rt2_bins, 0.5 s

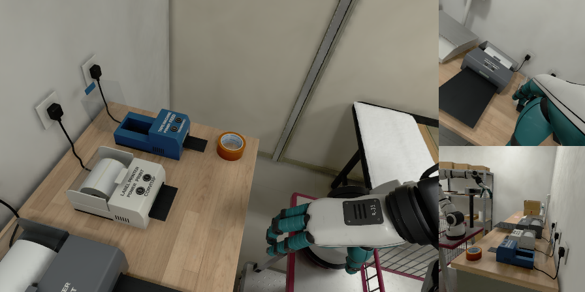R 454 131 1236, 0 0 -100, 100 0 0, 96, tips 15 -12 123, 21 106 124, 4 106 125, -13 107 122. Camera 605 314 1620, 5 -67 -74, -97 -22 13

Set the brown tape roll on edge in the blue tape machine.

0 135 100 119 130 123 142 65 128 142 129 128 114 129 128 116 128 128 116 128
